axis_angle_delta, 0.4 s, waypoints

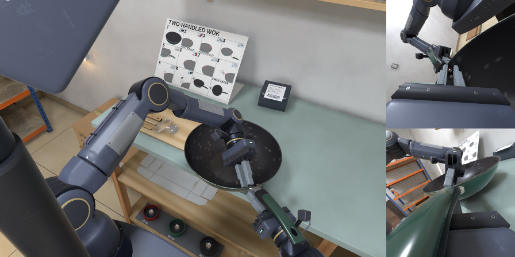R 419 -122 67, 53 85 -2, 80 -50 -32, 7. L 439 -92 86, -72 -63 -29, -15 55 -82, 14. Base. Camera -63 -209 746, 63 39 -67, 52 -85 0

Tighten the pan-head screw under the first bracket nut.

right position: 0.0 0.0 0.1; gripper: 0.4
left position: 0.3 -0.3 0.2; rotation: 0.62 0.70 0.35 53.5; gripper: 1.0
base: 0.0 0.0 0.0
